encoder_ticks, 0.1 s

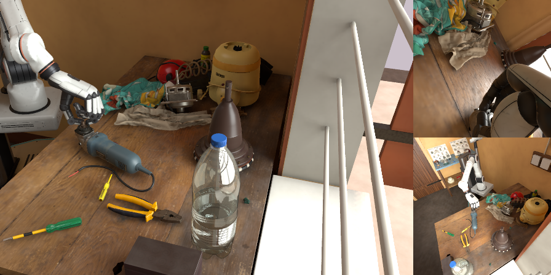R joints 68 6 103 23 58 -111, 374 -487 822, 0 -28 -96, 100 3 -1, 0, tips 24 55 154, 26 78 156, 9 62 105, -14 57 93, -30 56 84. Torso joints 239. Base. Camera 589 -1586 1511, 14 81 -56, 99 -15 3
2818,2115,3220,2313,2713,788,0,24,55,154,26,78,156,9,62,105,-14,57,93,-30,56,84,239,0,0,2048

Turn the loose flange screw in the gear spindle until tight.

2783,2075,3266,2273,2584,1016,0,25,60,152,27,73,154,9,61,100,-14,57,90,-30,56,80,238,0,0,2048
